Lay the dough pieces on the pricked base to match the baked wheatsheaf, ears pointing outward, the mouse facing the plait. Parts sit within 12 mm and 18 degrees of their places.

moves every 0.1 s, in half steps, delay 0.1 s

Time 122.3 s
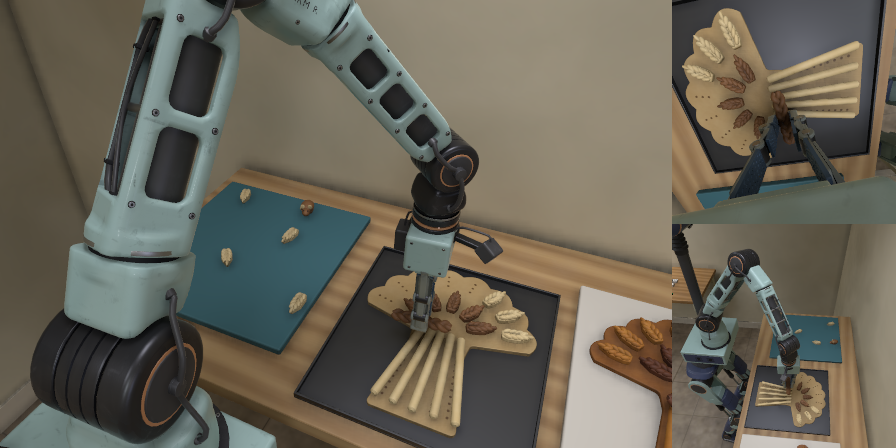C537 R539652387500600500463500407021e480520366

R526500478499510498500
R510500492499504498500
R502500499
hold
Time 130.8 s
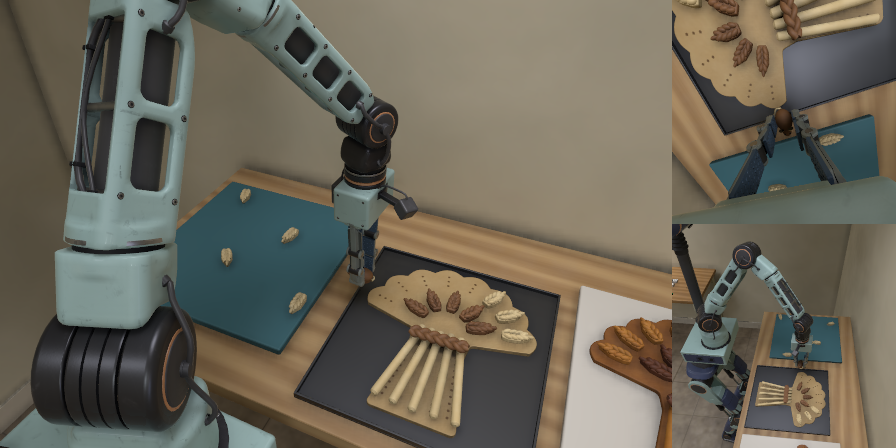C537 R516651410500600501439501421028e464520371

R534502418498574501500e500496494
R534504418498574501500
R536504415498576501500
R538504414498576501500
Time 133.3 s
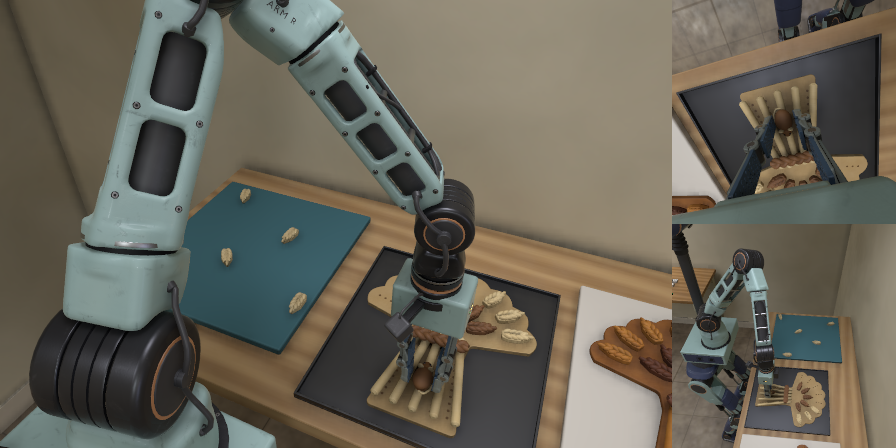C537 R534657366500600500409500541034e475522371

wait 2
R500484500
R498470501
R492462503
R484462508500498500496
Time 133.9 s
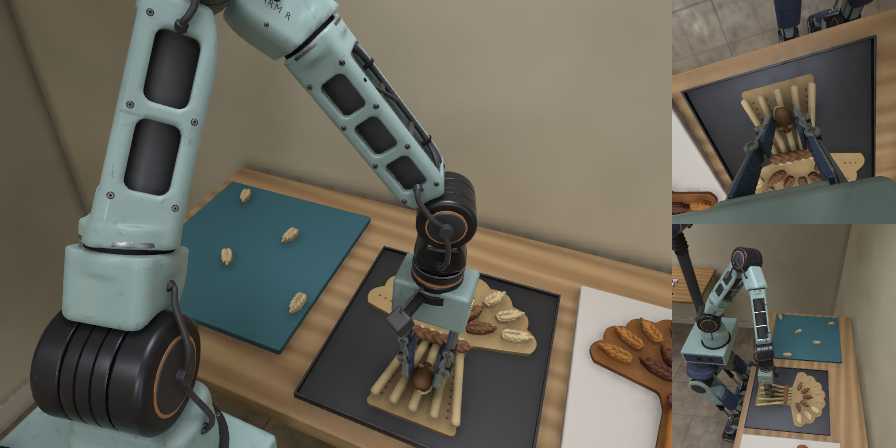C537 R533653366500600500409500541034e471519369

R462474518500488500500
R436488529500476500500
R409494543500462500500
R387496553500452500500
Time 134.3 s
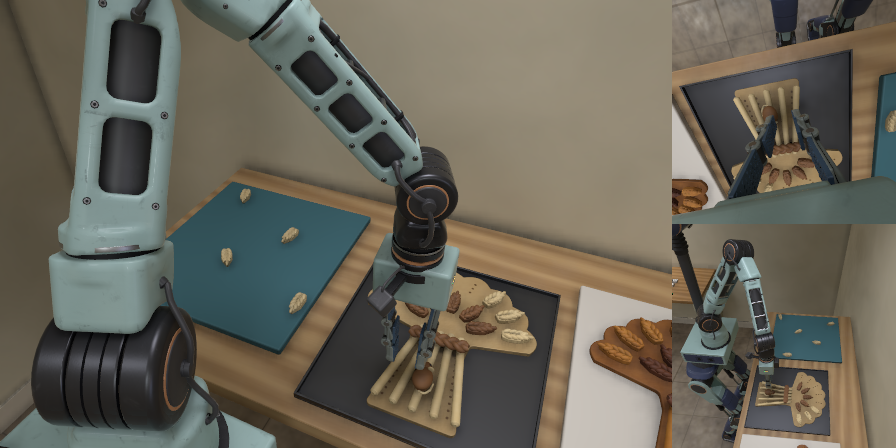C537 R523648371501600500404500529030e460514361

R382498555500448500500
R379498554499446503500
R381500553499446503500
R380500555501446502500
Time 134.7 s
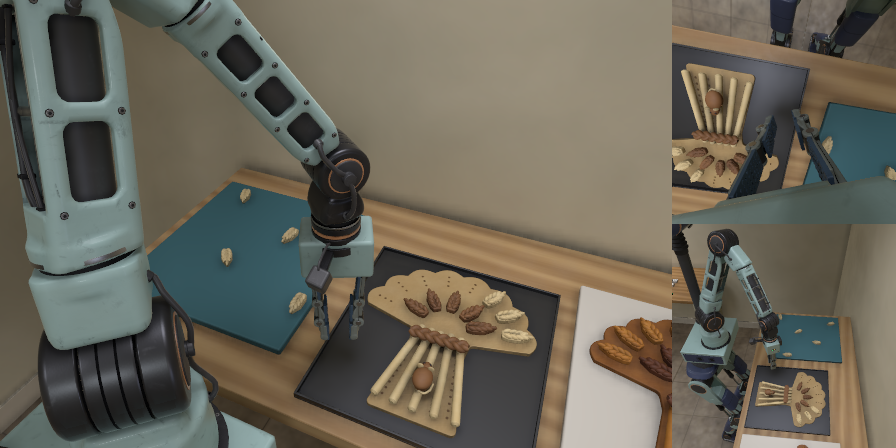C537 R497648383501600499401501489030e449509351

R378500556501444502500
R380498555501444502500
R380500555501446502500
R380502555501446504500
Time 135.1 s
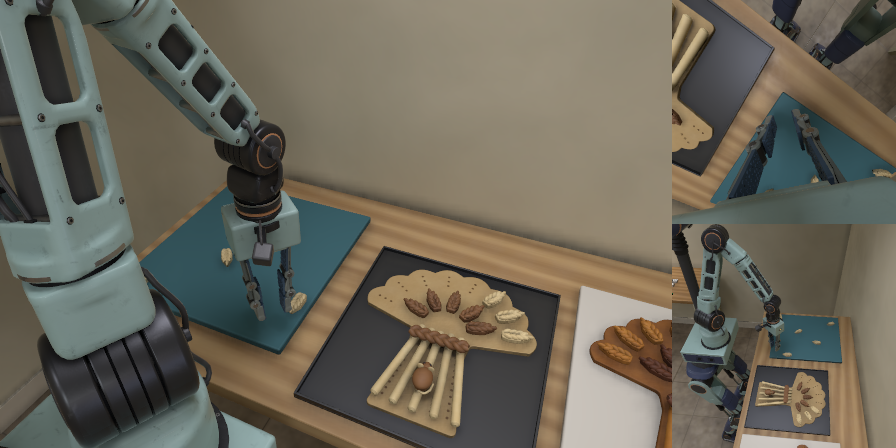C537 R471648395501600499414501449030e442509348

R380504555501446504500
R378506556501444502500
R378510556501444502500e447522525
R380512555501446502500e447526530
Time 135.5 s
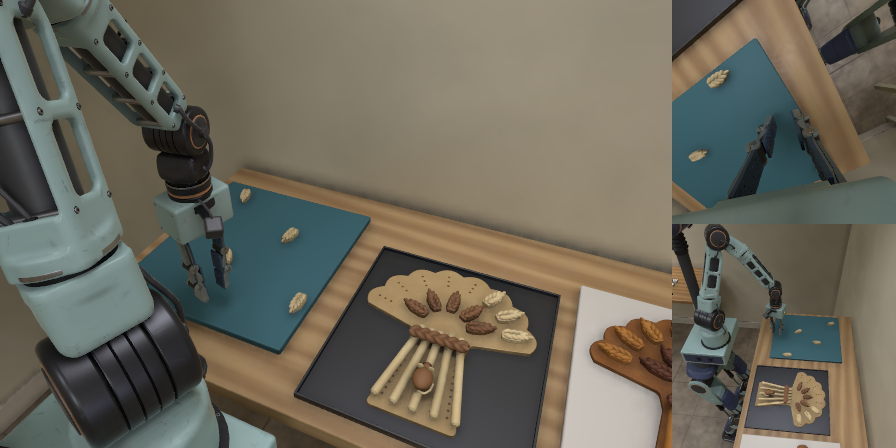C537 R444649407501600500442500418030e432513352

R380512555501448504500e449530531
R383510554501450504500e454530531
R402508546501458502500e464528525
R424504536501470502500e473522520
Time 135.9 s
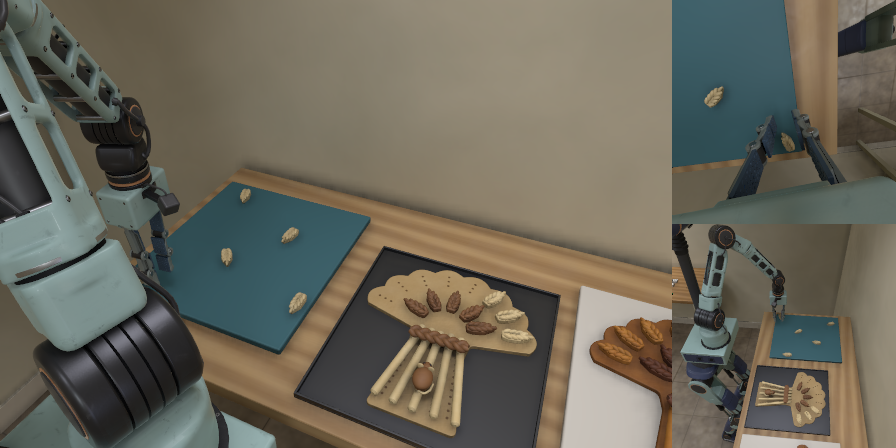C537 R419651419501600500478500403030e421519358

R457502522501482502500
R481500511
R493500505501498502500
hold
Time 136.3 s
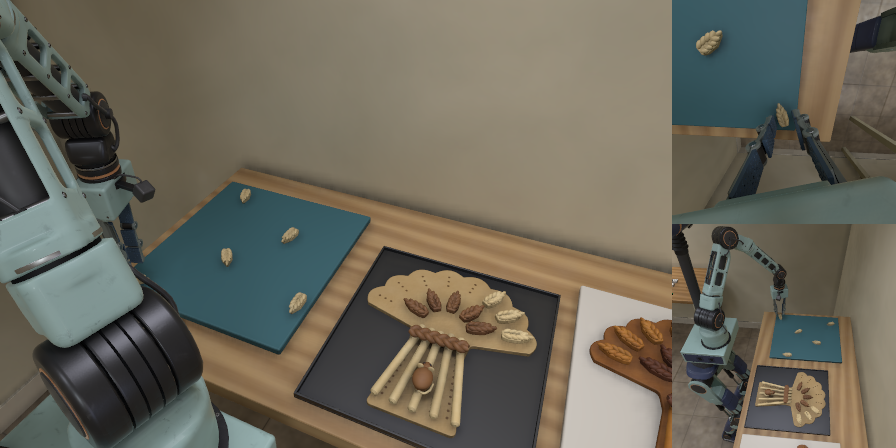C537 R410652423501600500489500401030e418521360

hold
hold
hold
R499504504
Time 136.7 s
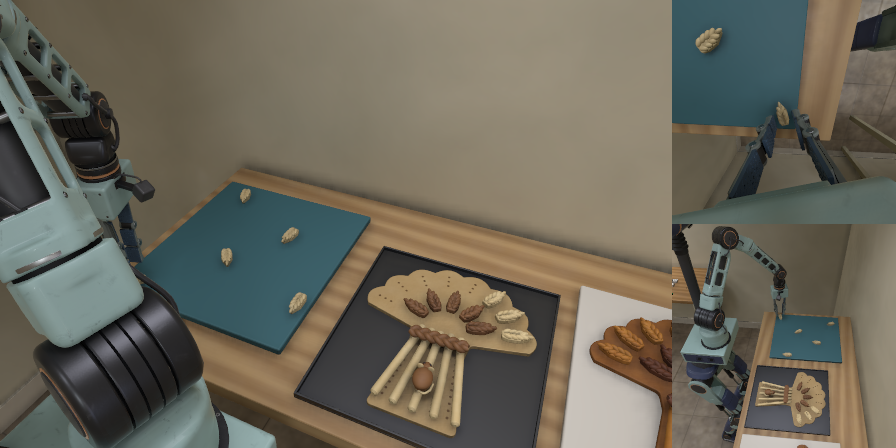C537 R410652423500600500489500401030e419521360

R496510508
R496516508
R497522503500502500500
R498528501
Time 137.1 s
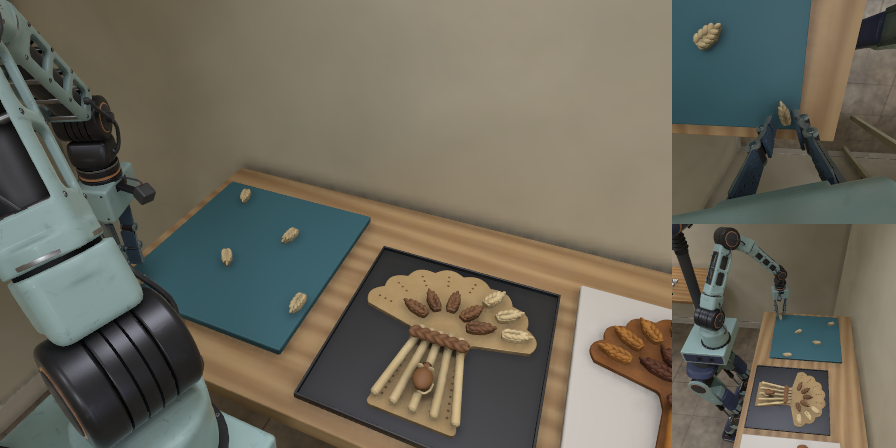C537 R410655424500600500489500401030e417523362

R501530502
R500522500
R500512500
hold
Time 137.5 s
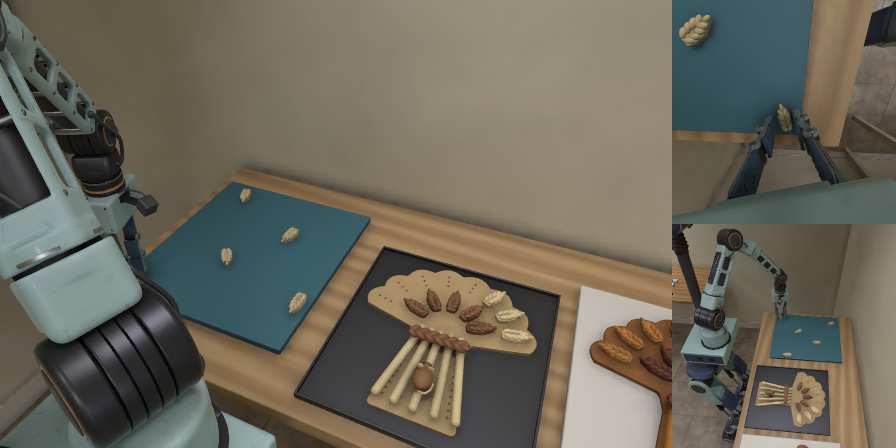C537 R410660425500600500488500401030e416526365

hold
hold
R500500500500500500491
hold
hold
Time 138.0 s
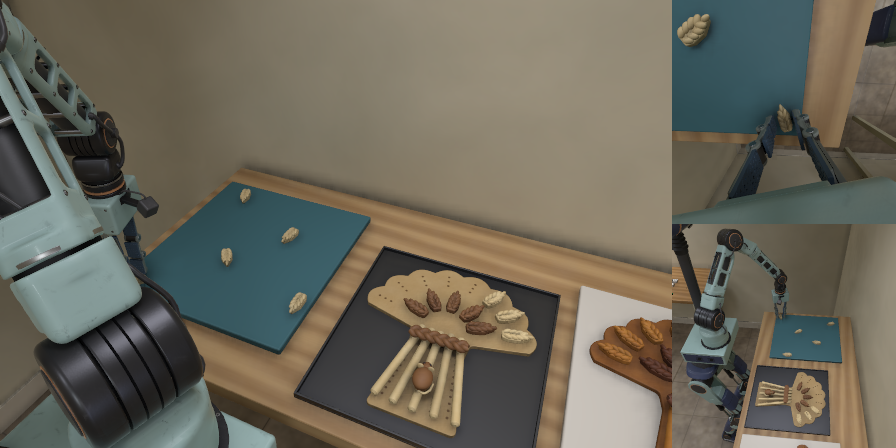C537 R410660425500600500488500401025e416526365

hold
R500492500
R500476500
R504464499
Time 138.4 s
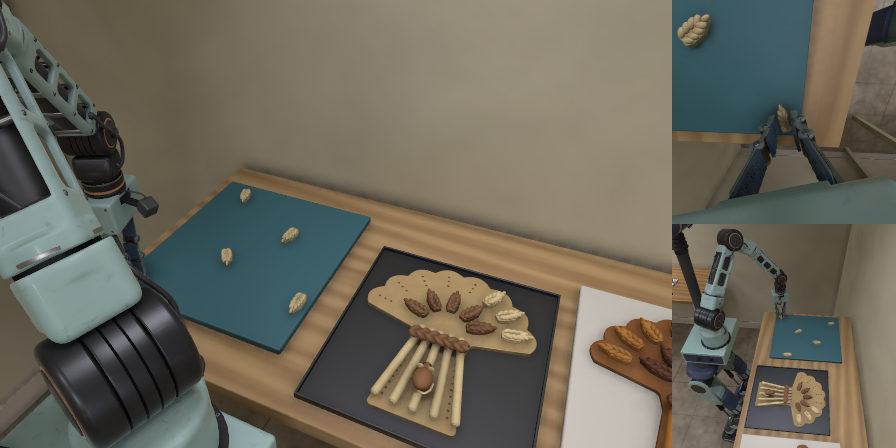C537 R410659425500600500488500401021e416525364

R508460499
R527464499500496500500
R553470500500490500500
R582478498500486500500
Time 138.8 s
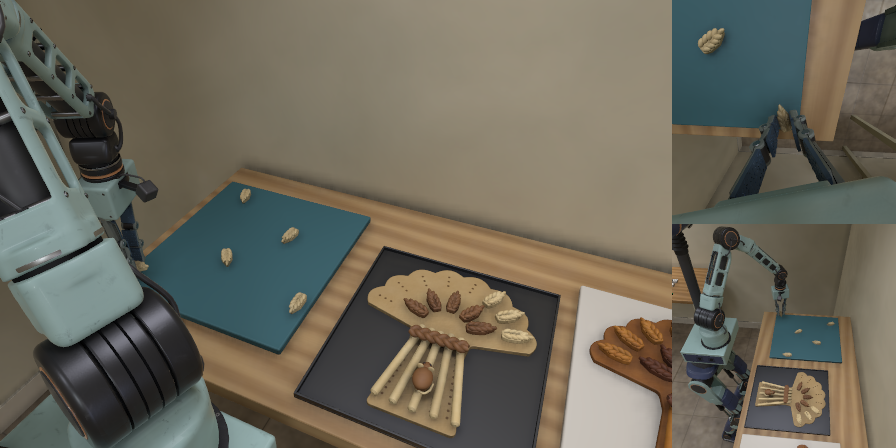C537 R412652424500600500490500401021e420521360

R605484497500482500500
R619490496500476500500
R624496496500474500500
R622500497499476498500
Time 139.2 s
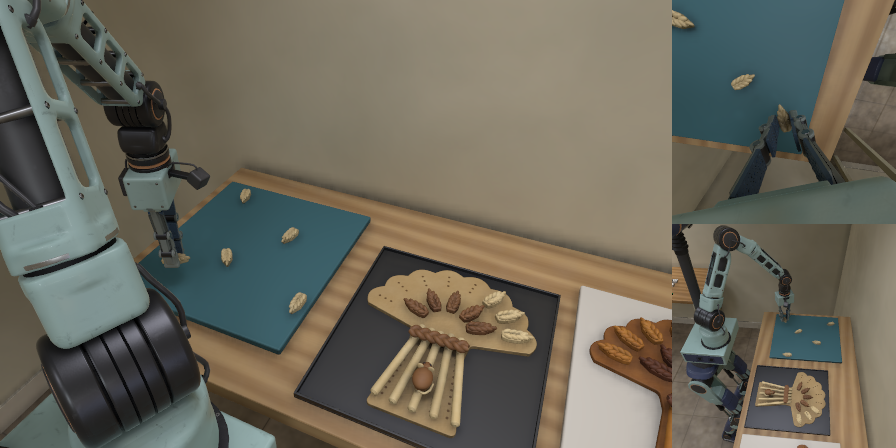C537 R437648423499600500506500400021e435516361

R624500496499476498500
R624500496499474498500
R623500494499474498500
R621500495501474497500
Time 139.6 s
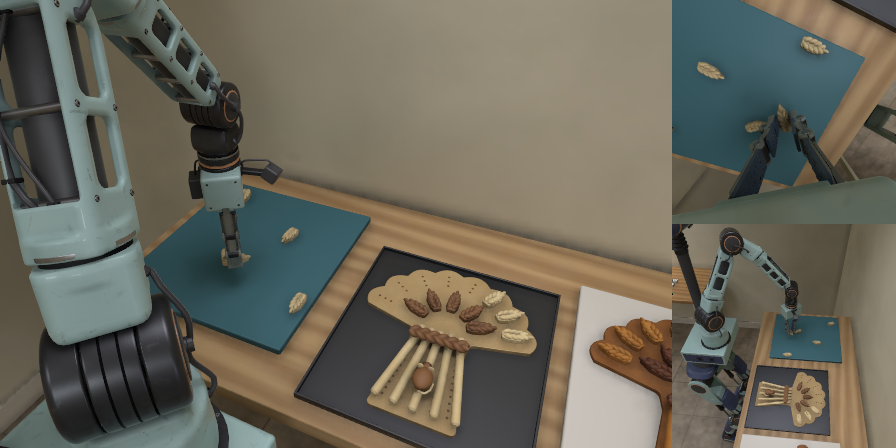C537 R465648422499600500525500403021e447515364

R620500498501474497500
R622500497499474498500e547512524
R624502496499474498500e549516525
R622504497501474497500e553518524
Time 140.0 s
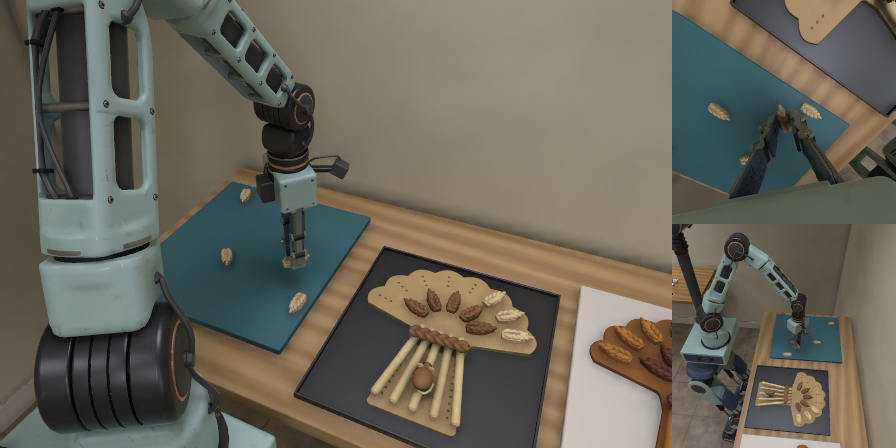C537 R491648421499600500544500410021e458518368

R621506495501474497500
R624510496499474498500
R624514496499474498500
R622516497501474497500
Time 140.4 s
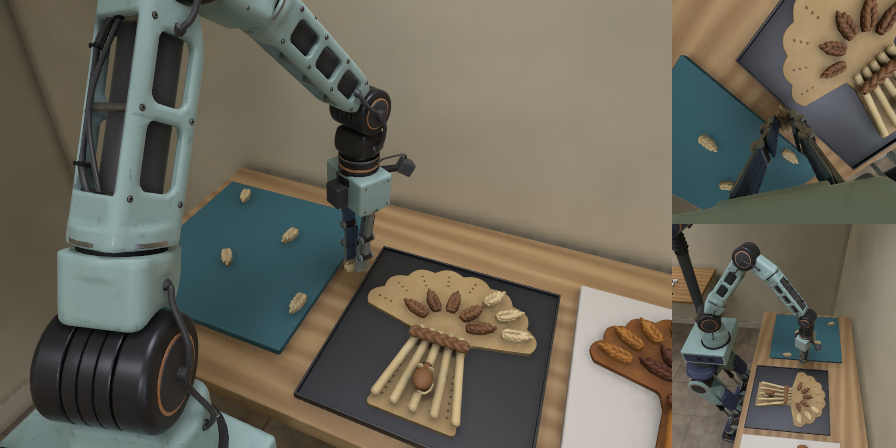C537 R518649420499600499560500420021e472523374

R623514494502474499500
R624514496502476499500
R619512496501478497500
R609510495501480497500
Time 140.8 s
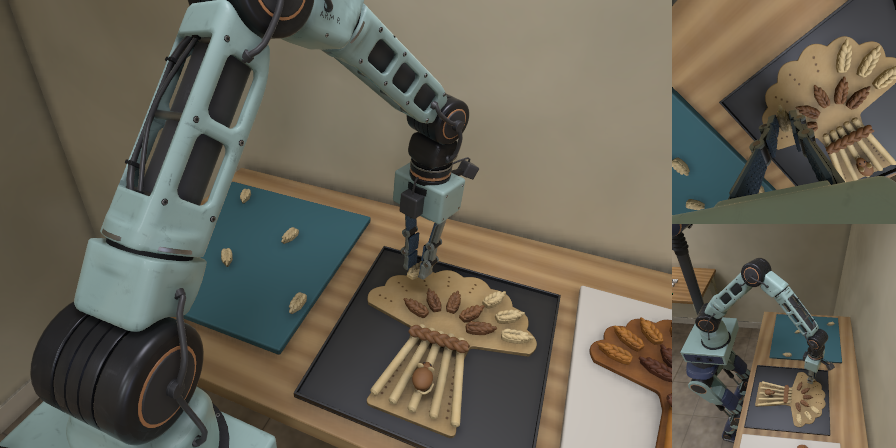C537 R545653419499600500574501433021e490533377

R590506496501484497500
R561502498501488497500
R530500500
R513500500500498500500
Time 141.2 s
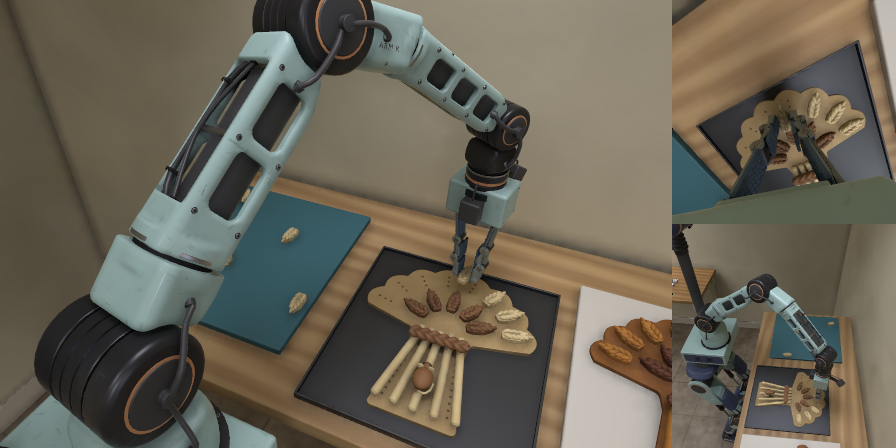C537 R562654418500600500581500441021e498538377

R504500501
hold
hold
hold
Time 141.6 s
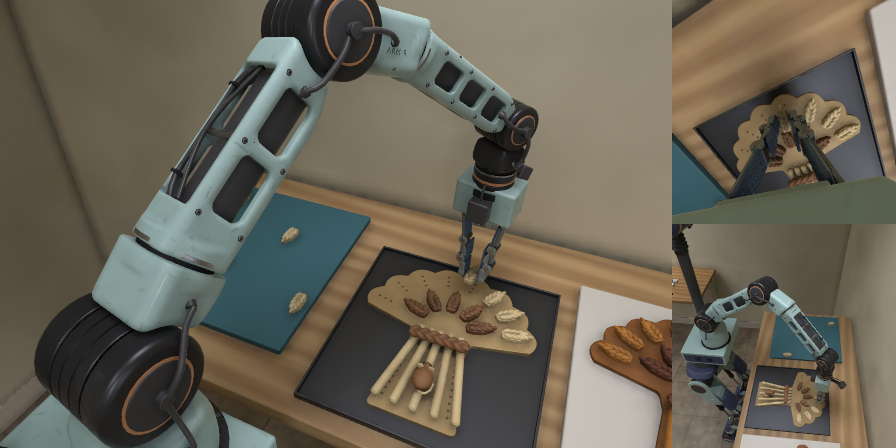C537 R563654418499600500582500442021e499539377

hold
R504504499
R507508495
R507514495
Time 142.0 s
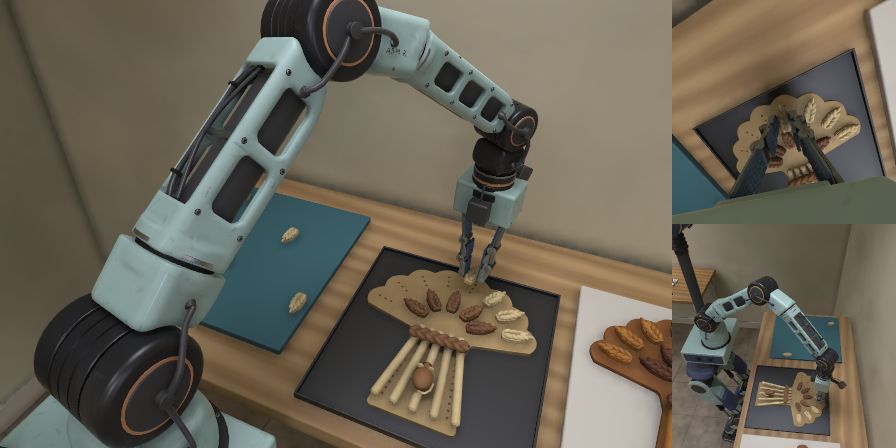C537 R564654418500600500582500442021e500539377

R504518499
R500524500
R500526500
R500520500
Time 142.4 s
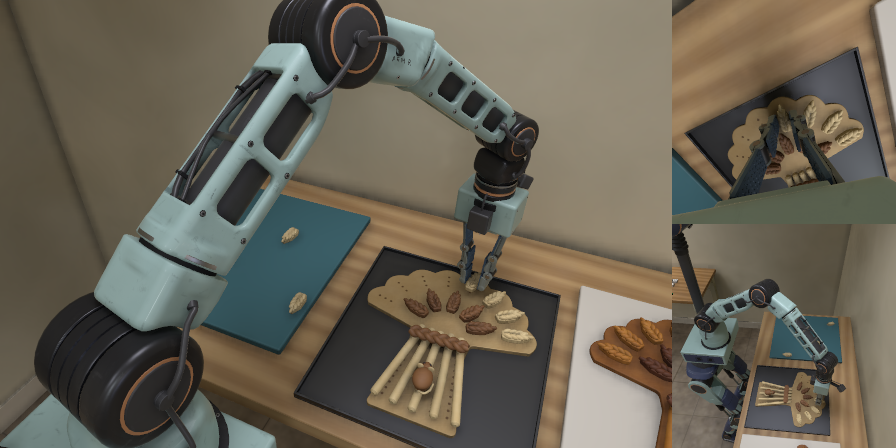C537 R564660417499600500582500442021e501542378

R500512500501500497503
hold
R500500500500500500500
hold
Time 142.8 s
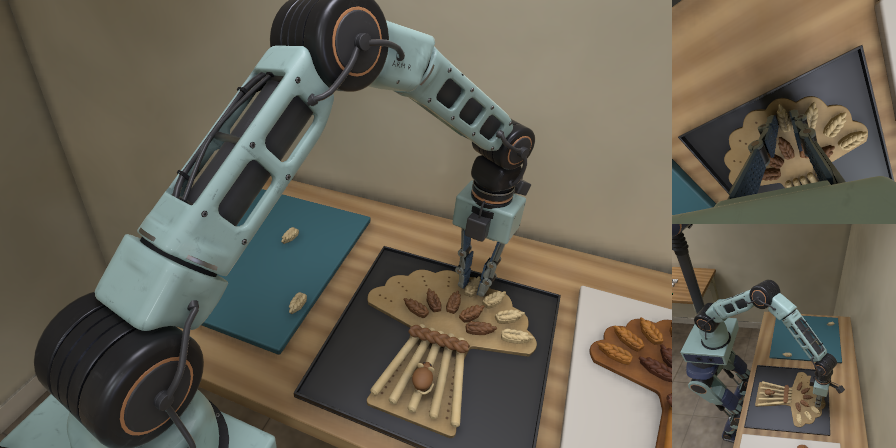C537 R564661417500600500582500442024e501542379

hold
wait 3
R500484500
R498468501
R494460502
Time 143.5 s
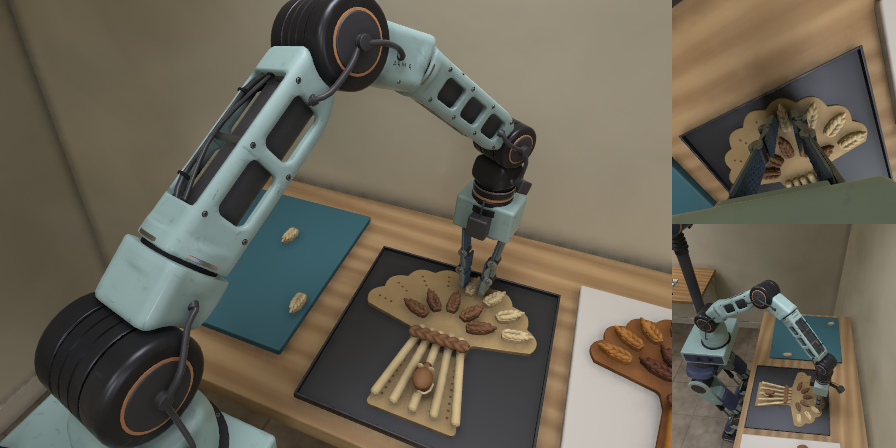C537 R564659417500600500582500442024e501541378

R485462505500500500506
R466466516
R444470526
R419478535498498501500e446474511
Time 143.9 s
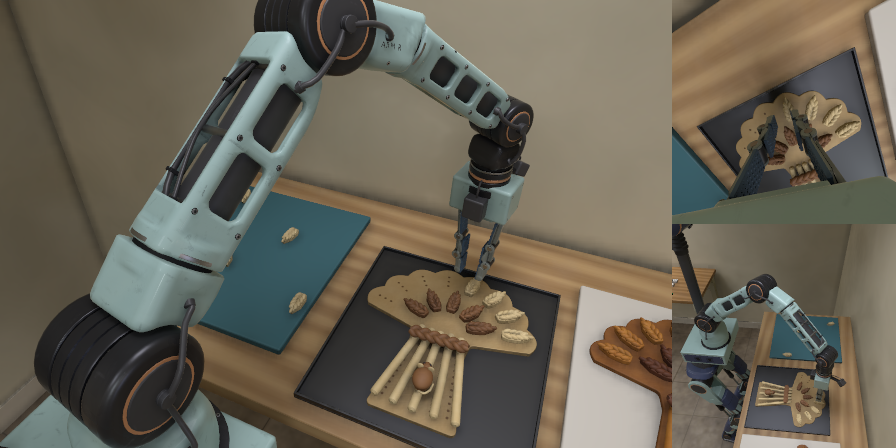C537 R559651420500600500582500442030e495535377

R401484544e439474513
R392492549500498500500e438478511
R394498548500496500500
R395500546
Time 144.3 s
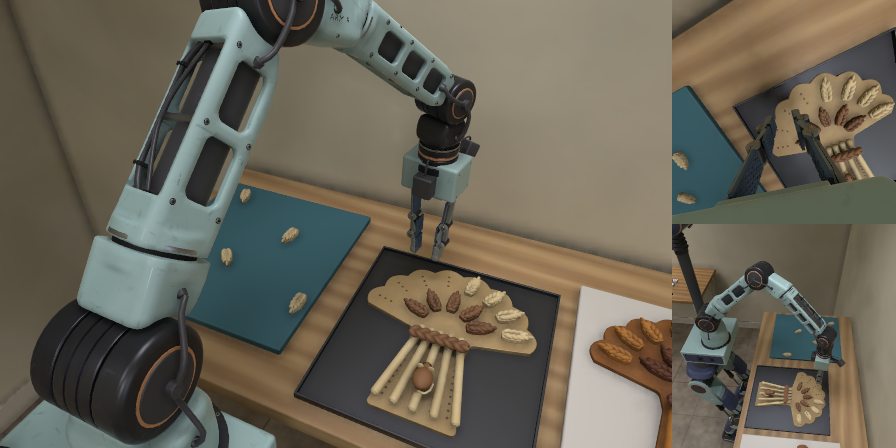C537 R538648429501600500582499443030e481530379

R396500548501498502500
R396502548501496502500
R394504548
R395508546499498503500
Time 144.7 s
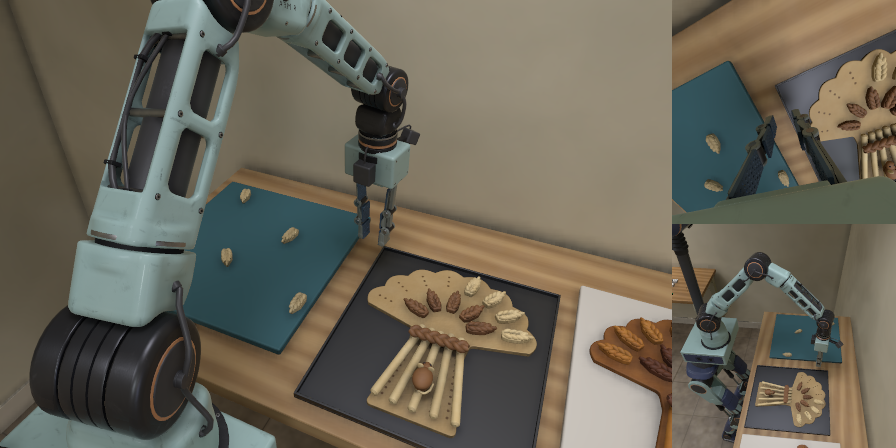C537 R515648440501600500584500446030e470529381

R393512546501496502500
R394516548
R397514545500498500500
R416510538
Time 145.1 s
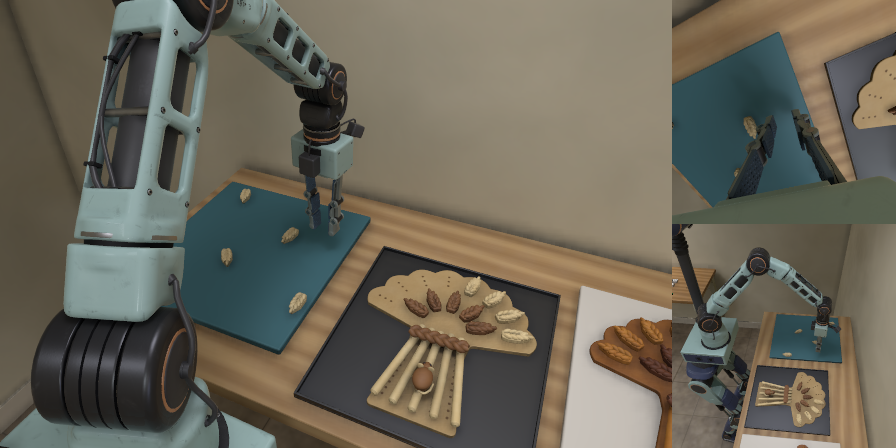C537 R492651451500600500585500447030e460531385

R436504529501498502500
R464502517
R482500509
R494500502
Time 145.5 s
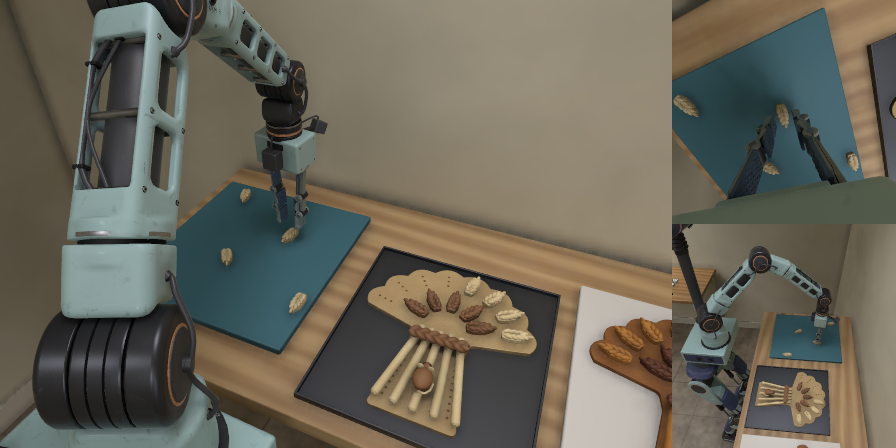C537 R480652456500600500585500448030e456533387

R498500501
hold
hold
hold
R501514496
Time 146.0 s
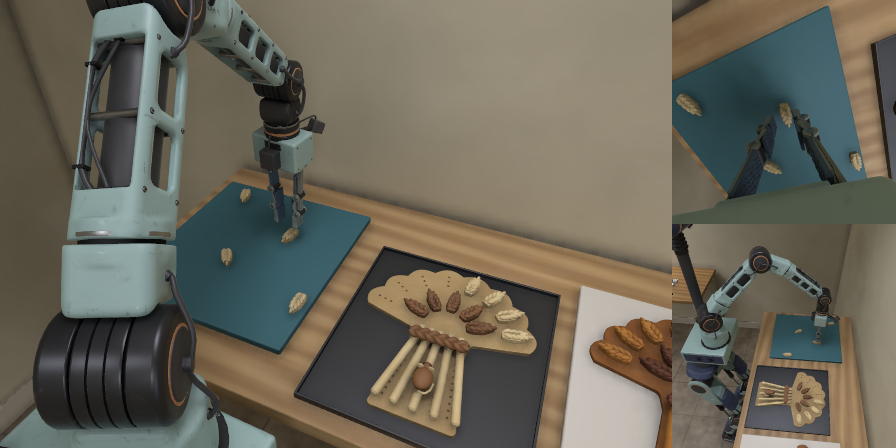C537 R479652456500600500585500448030e456533387

R502528493e493510509
R502536495e494514513
R501532497
R500522500
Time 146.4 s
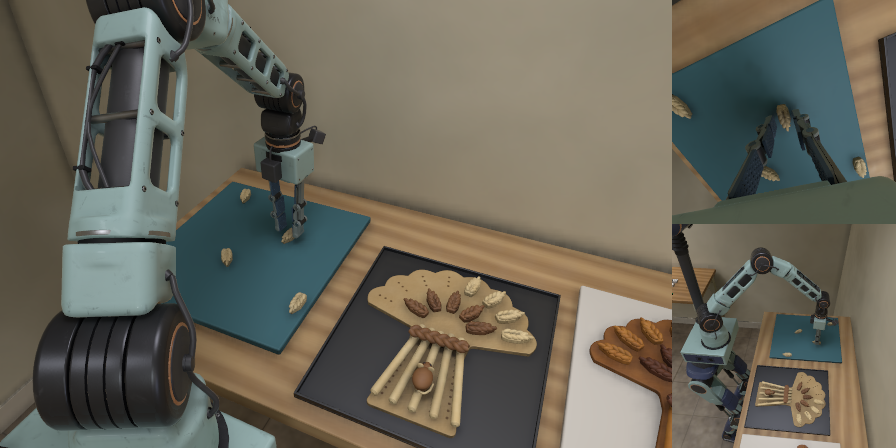C537 R479659455500600500585500448030e455535390

R500512500
hold
hold
hold
R500500500499500498491
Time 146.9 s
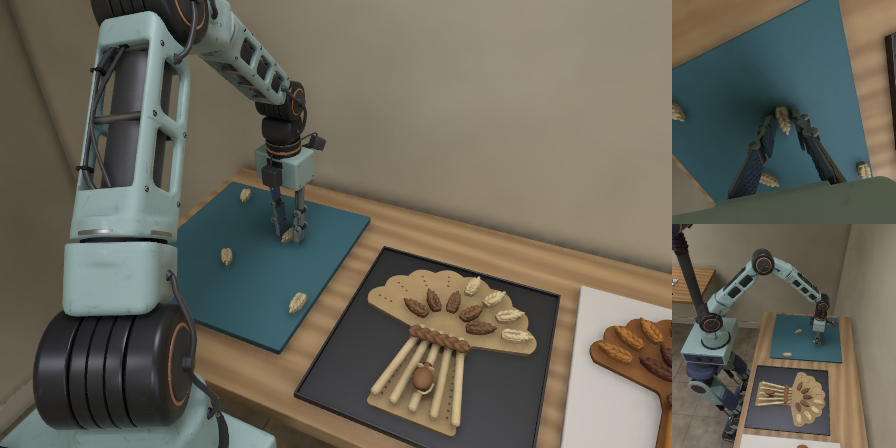C537 R479660455500600500585500448030e455536390

hold
hold
hold
R500492500
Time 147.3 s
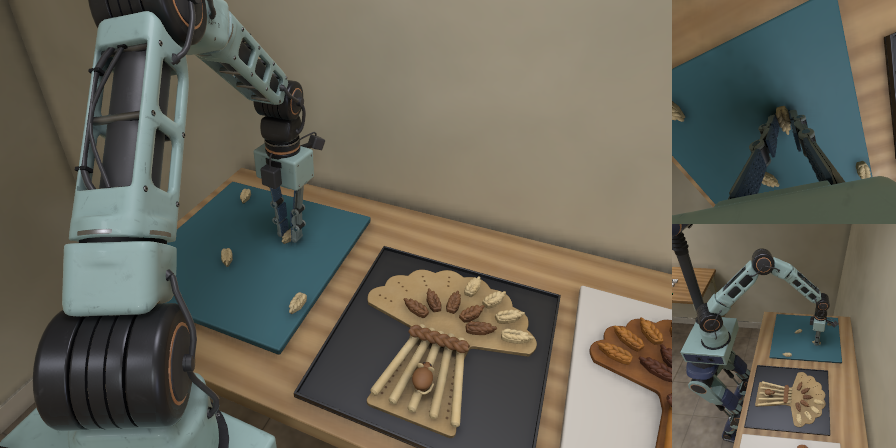C537 R479660455501600500585500448021e455536390

R500478500
R502464499
R506458498
R515462495501510502500
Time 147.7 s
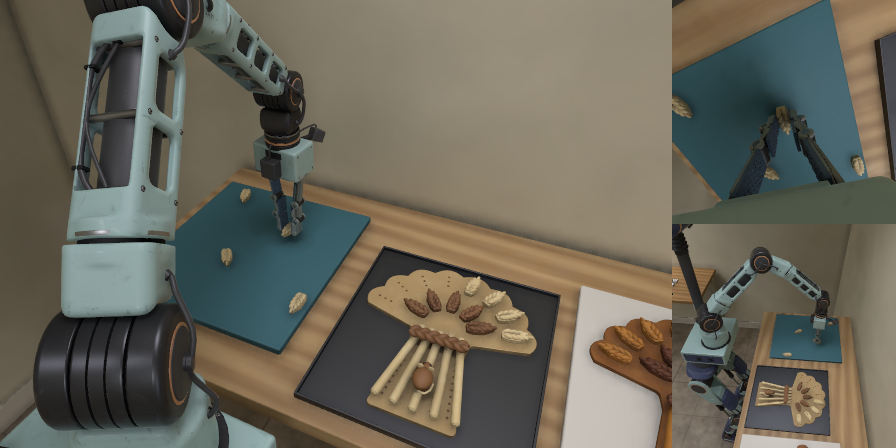C537 R480653455500600500585500448021e455533387

R528472488501524502500
R544480480498540501500
R557484475498558501500
R565490473500566500500
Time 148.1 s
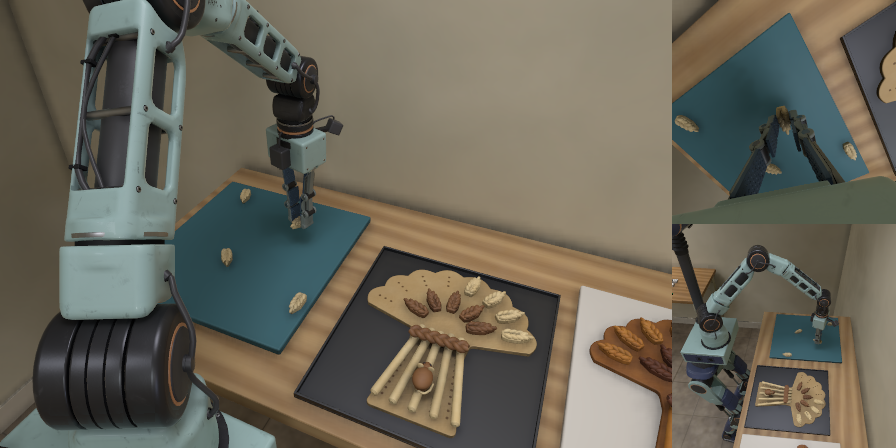C537 R489648451500600500566500425021e457530385

R567496472500572500500
R567500472500574500500
R568502471498576501500
R567500472498574501500
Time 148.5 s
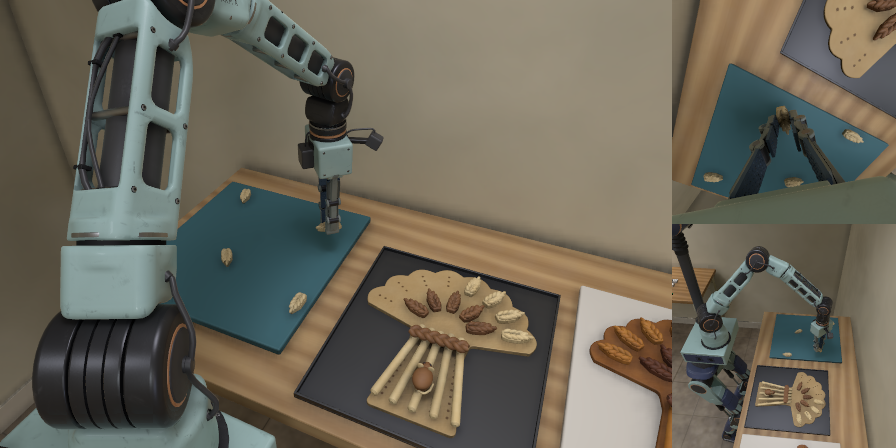C537 R503648445500600500516500401021e460530385

R567500472500574500500
R567500472500574500500
R566502470500574500500
R567502472500574500500
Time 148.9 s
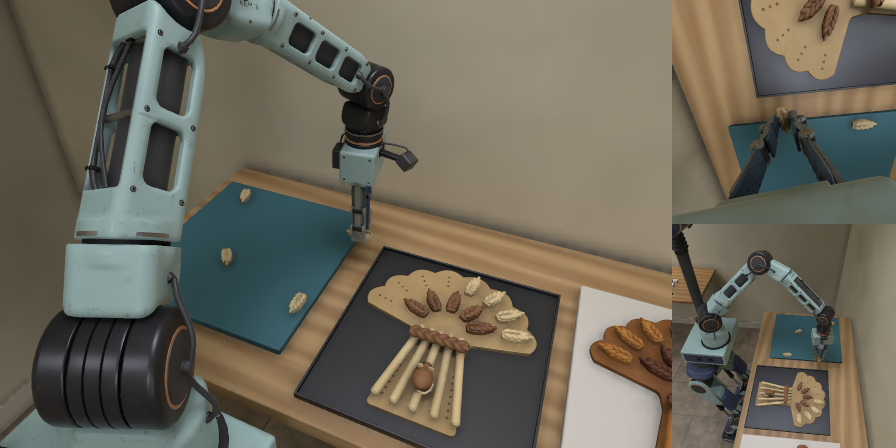C537 R518648438499600500460500408021e463533387

R565504473500574500500e510520518
R567508472497574499500
R565512473498572501500
R567514472500574500500
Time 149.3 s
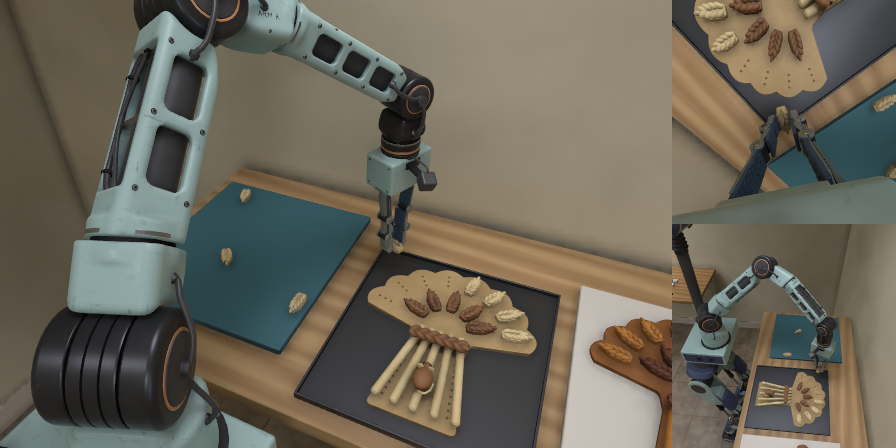C537 R532649432499600500417499444021e467538391

R568514470500574500500
R565514473499572498500
R567514472499570498500
R561510474500560500500
